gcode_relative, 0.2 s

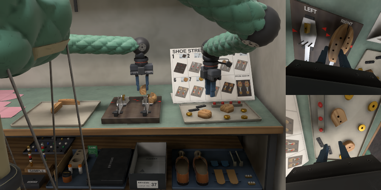R 852 -376 92, 0 0 -100, -77 -64 0, 33. L 825 -46 105, 0 0 -100, 35 -94 0, 33. Base. Camera -509 -624 507, 88 38 -29, 38 -92 -5

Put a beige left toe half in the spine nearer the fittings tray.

T1 G91 G1 X0.2 Y-0.4 Z-0.4
T2 G91 G1 X0.3 Y-0.4 Z-2.8 A1.0 B0.2 C0.5 S0.0
